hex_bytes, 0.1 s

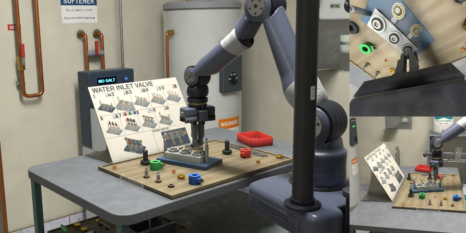R 70 406 1635, -1 100 0, 91 1 41, 10. Base. Camera 501, 0 19 98, 100 2 0

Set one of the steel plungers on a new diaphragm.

8057FC811800800800EFA800800800
